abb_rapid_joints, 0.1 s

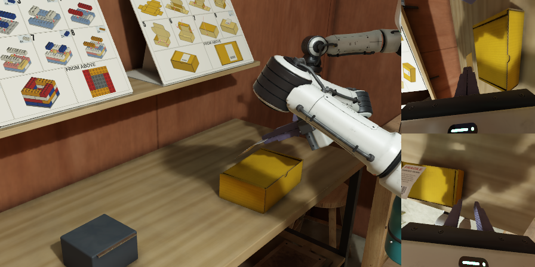R joints 125 45 -117 96 -58 78 -135, 472 -200 134, 0 20 -98, -3 -98 -20, 34. L joints 117 9 -103 123 54 -91 26, 480 -9 173, 85 -2 -53, -53 2 -85, 0. Torso joints 329. Base. Camera 6 985 618, 53 -76 -37, -82 -58 1
T_ROB_R: MoveAbsJ [125.0,45.3,-117.4,96.4,-58.2,78.3,-135.0], vmax, fine, tool0;
T_ROB_R: g_MoveTo 34.4;
T_ROB_L: MoveAbsJ [117.4,9.4,-103.3,123.4,54.2,-91.4,25.8], vmax, fine, tool0;
T_ROB_L: g_MoveTo 0.0;
Set_torso [328.6];
Set_base [0.0,0.0,0.0];

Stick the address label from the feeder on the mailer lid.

T_ROB_R: MoveAbsJ [125.0,45.4,-117.4,96.4,-58.1,78.3,-135.0], vmax, fine, tool0;
T_ROB_L: MoveAbsJ [116.6,1.9,-102.6,119.8,54.0,-94.2,29.0], vmax, fine, tool0;
Set_base [0.1,-0.1,0.0];
